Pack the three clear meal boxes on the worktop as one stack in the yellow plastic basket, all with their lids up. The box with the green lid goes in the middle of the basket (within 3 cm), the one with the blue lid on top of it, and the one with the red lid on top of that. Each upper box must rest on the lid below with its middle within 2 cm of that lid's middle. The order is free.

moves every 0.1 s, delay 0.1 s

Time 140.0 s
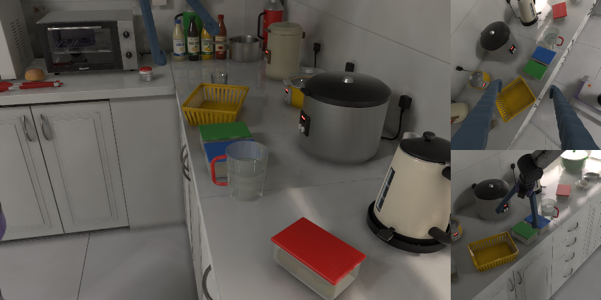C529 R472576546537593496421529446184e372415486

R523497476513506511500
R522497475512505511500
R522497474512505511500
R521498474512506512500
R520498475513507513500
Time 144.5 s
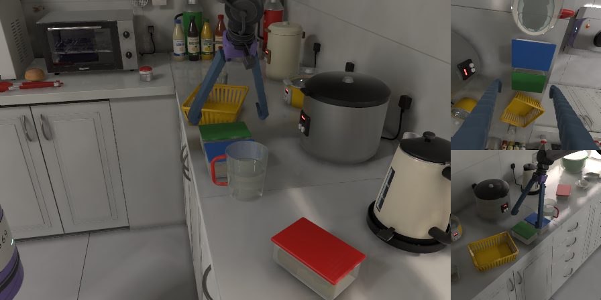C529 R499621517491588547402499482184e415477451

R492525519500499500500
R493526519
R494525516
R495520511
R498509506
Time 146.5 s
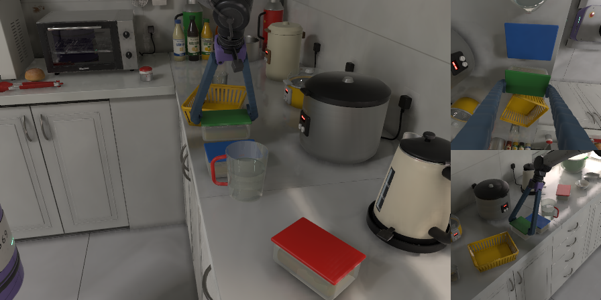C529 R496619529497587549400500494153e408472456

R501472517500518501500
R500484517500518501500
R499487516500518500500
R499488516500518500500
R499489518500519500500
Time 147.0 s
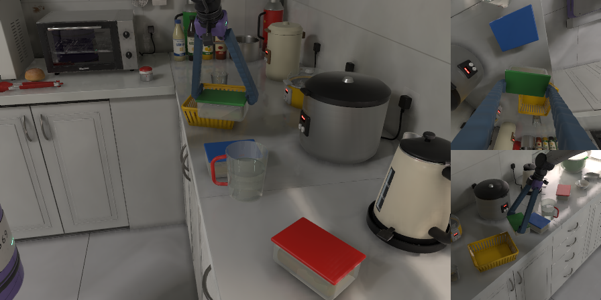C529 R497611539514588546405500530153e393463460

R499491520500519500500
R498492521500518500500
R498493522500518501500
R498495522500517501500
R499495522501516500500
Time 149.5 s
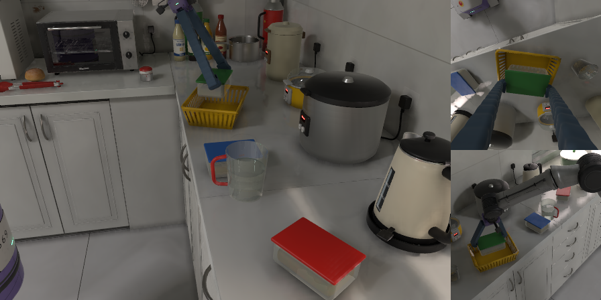C529 R494612585547588490521500598153e383482514

hold
R499499499
R502509495500500501500
R504519492
R503528494500499500500
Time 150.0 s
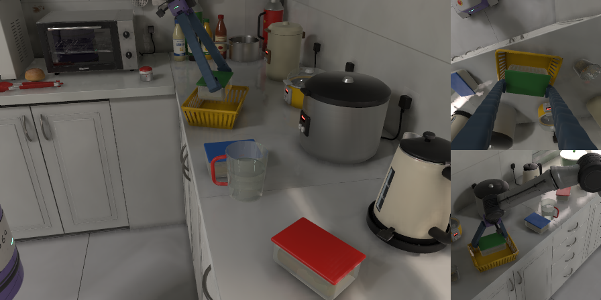C529 R495617583547588490521500598153e384483514

R499531498
R498530500
R498527500
R499520499
R498511499
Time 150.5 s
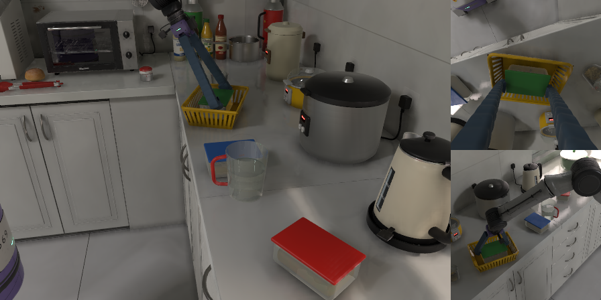C529 R495634582547587490520500598153e387488518

R498503500
hold
hold
hold
R499497500500500500500
hold
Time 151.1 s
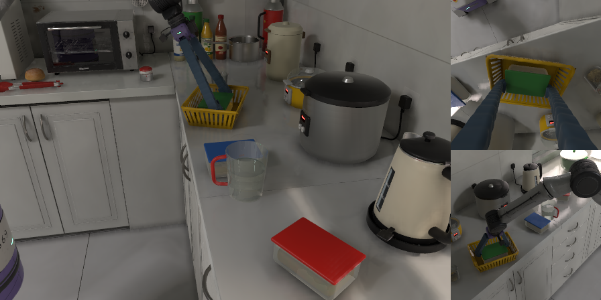C529 R495635582547588489520501598153e388489519

hold
hold
R500498500500500500513
hold
hold
R499499499
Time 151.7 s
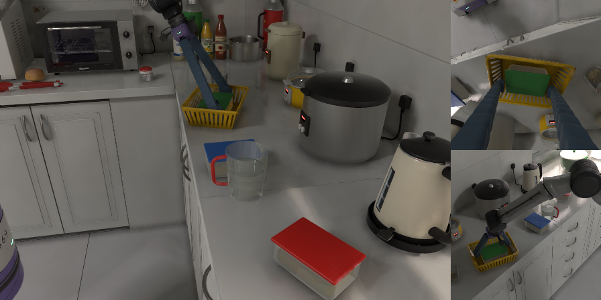C529 R495635583547588489520501598166e388489519

R498498499
R494489501501500500500
R488478502
R486471497501504500500
R488470490500508500518
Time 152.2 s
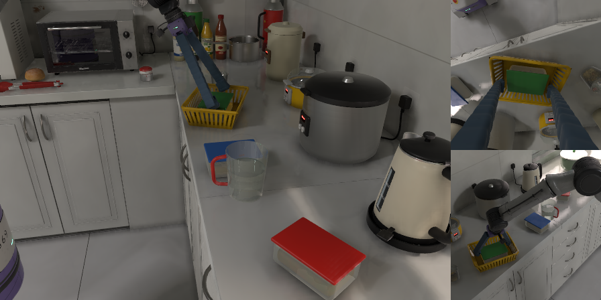C529 R491627582547588490522500597166e384484516

R494477481499513500500
R499485474499517500500
R503492467499518500500
R505493462499519500500
R505494457499519500500
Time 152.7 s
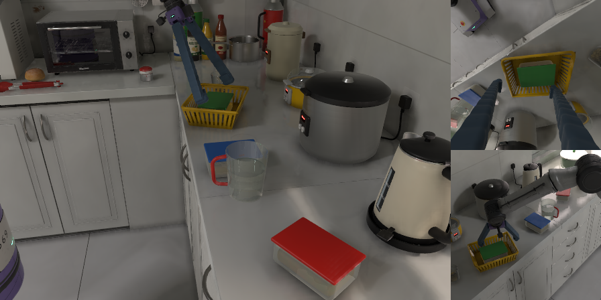C529 R491620567542588476550500587184e385484514

R506498454499519500500
R507500451499518500500
R507501450498518500500
R507501449498519500500
R507502451499519500500
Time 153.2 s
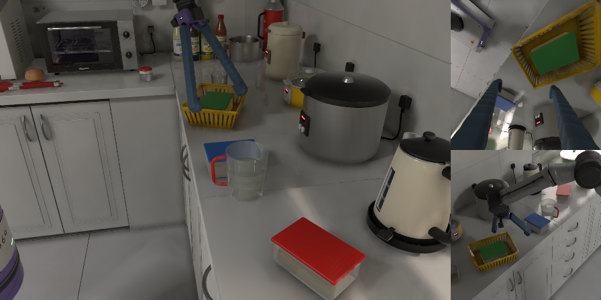C529 R495620540531587463577500564184e393484508

R507503453499518500500
R506504453498519500500
R506505455498519500500
R506505456498518500500
R505506456499515499500
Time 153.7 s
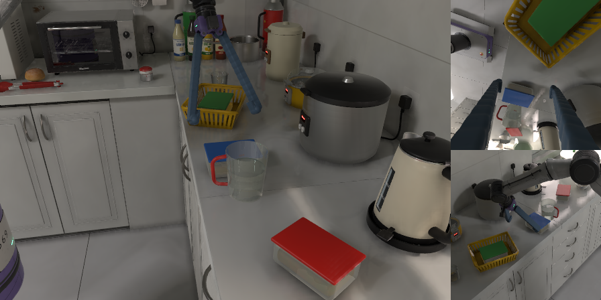C529 R499623515516587454594501533184e405488501

R504509454499511499500
R504507458499508500500
R503506469499505500500
R501504482
R499499493499501499500
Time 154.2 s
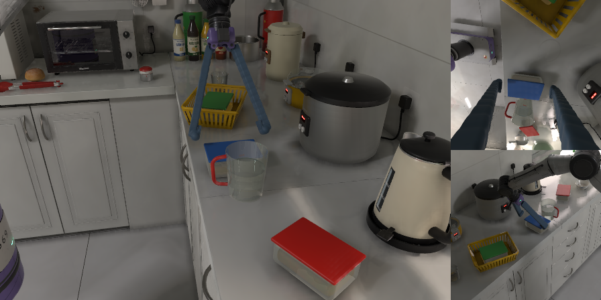C529 R501628496509587451598501520184e410488493

hold
hold
R500507490
R500515481
R502522480
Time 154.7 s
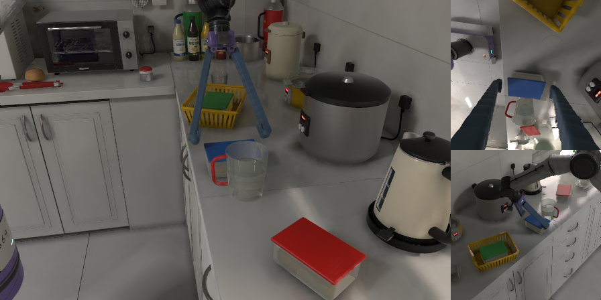C529 R502631492509586451598500519184e411488492

R502524483
R502524484
R502520487
R501511494
hold
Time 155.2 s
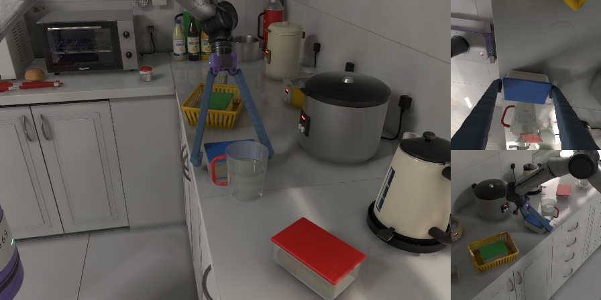C529 R503643485509586451598501519184e416491491

hold
hold
R499498499500500500460
R499498499500500500460
R499498500500500500460
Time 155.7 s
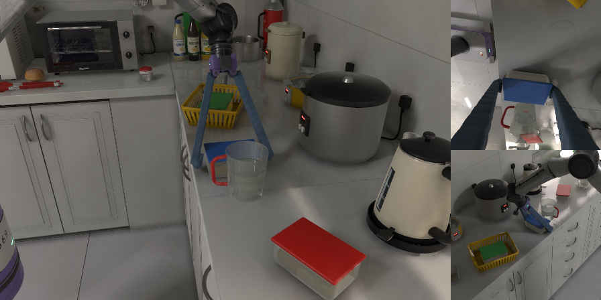C529 R503643485509587451598500519163e415491491

R499499500500500500460
R499496500500500500490
R499484502500499500490
R499469506500497500490
R497458519500492500500
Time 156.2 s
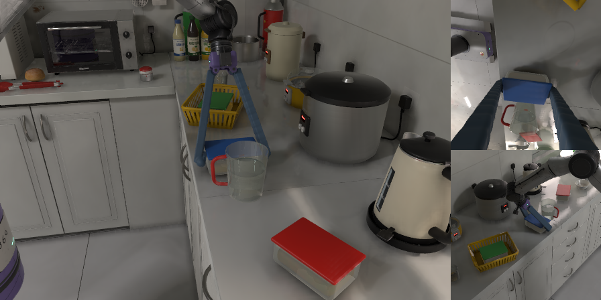C529 R503637486510587451598500522162e413488490

R496456533500487500500
R495460542500484500500
R495467545500483500500
R496475547500483500500
R495480550500482500500
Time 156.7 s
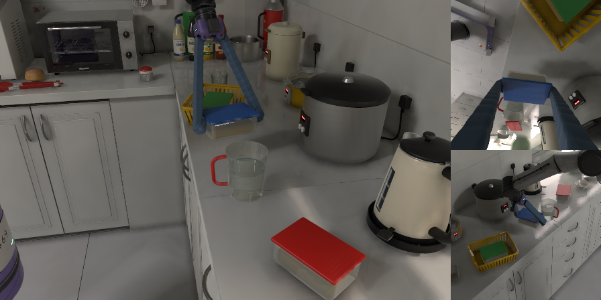C529 R501619508525586456587501549162e399479495

R494484551501481500500
R494488553501481500500
R494491555501481500500
R494494556501482500500
R494495555501482500500
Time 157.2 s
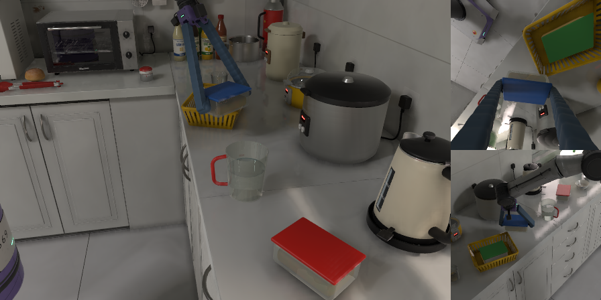C529 R498614538539586467564501577162e389478503

R493496555502482501500
R493498555502482501500
R493501555501482500500
R492504554501482500500
R491506551501484500500
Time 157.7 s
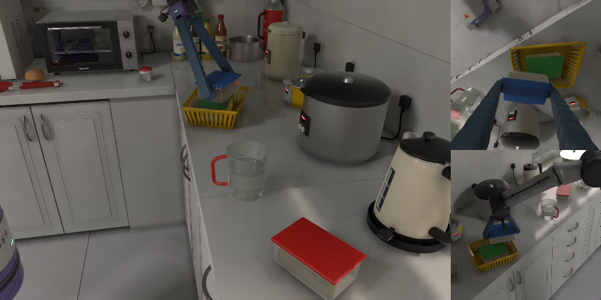C529 R495616569547586481535502594162e383480511

R493506542502487500500
R495506531502490500500
R497502515
R498499504501498500500
hold
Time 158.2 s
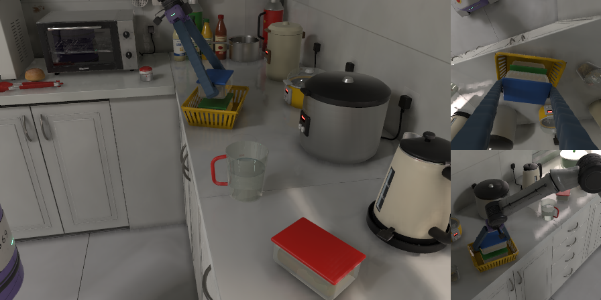C529 R493619583549587489520500598162e382482515

hold
R500508500
R501518500500499500500
R501518500
R499510500
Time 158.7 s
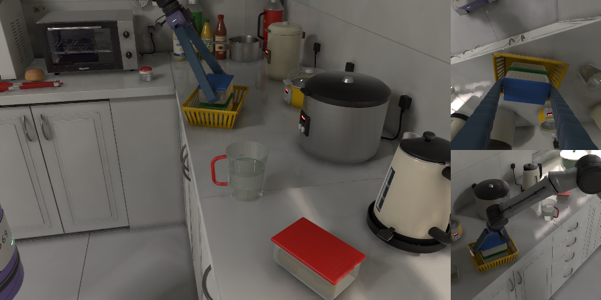C529 R493626582549586490519501598162e383484516

R498503500
hold
hold
hold
hold
R499499500
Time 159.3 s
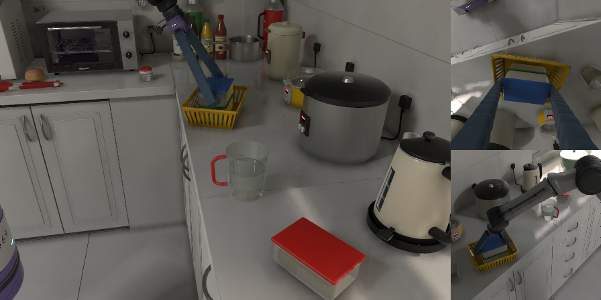C529 R493627583549587490519500598162e384484516

R499501500
R499497500
hold
hold
hold
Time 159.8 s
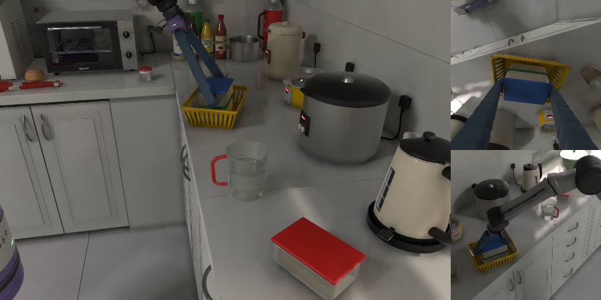C529 R493627583549587490519500598162e384485516

hold
hold
R499498499500500500516
hold
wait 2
R498497500
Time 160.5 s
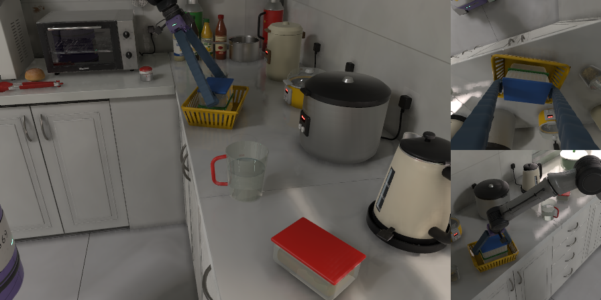C529 R493627582549587490519500598178e384484516

R492486501
R486474502
R484463498500502500500
R488461489500504500500
R503471473500508500500
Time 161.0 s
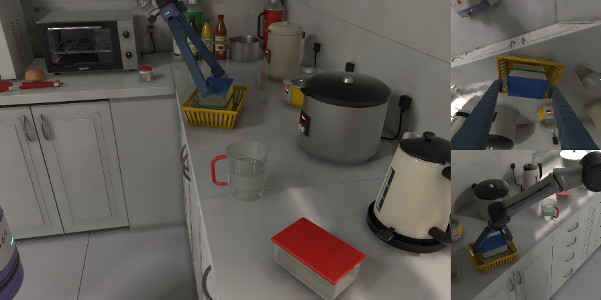C529 R487613581549586489522500598178e378478512

R517482457499512499460
R523490450498512499460
R521491449499510500461
R518491448499507499500
R517493447499505499500
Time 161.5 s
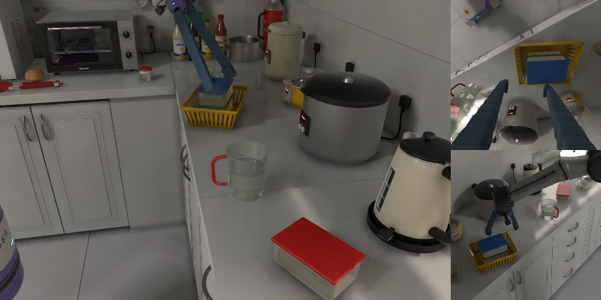C529 R498607555547586480539500592134e382473501

R514495447498504499500
R513496446498504499500
R512497446499504500500
R512497446499504500500
R512497446499504499500
